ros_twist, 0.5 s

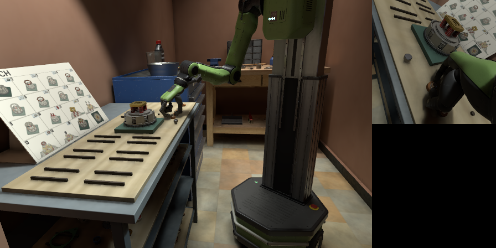R 553 -227 839, -1 0 -100, 98 -21 -1, 10, tips 17 29 106, 18 65 108, 6 44 74, -10 41 66. Base. Camera 1144 554 1121, -62 -72 -31, -75 66 -5

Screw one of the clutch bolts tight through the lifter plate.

twist: {linear: {x: 0.000, y: 0.000, z: -0.002}, angular: {x: 0.00, y: 0.00, z: 0.00}}
gripper: {position: 0.003}
thumb: {thumb_x: 0.000, thumb_y: 0.010, thumb_z: 0.000}
index: {index_x: 0.002, index_y: -0.012, index_z: -0.001}
middle: {middle_x: 0.000, middle_y: 0.000, middle_z: 0.000}
ring: {ring_x: 0.000, ring_y: 0.000, ring_z: 0.000}
cmd_vel: {linear: {x: 0.000, y: 0.000}, angular: {z: 0.000}}
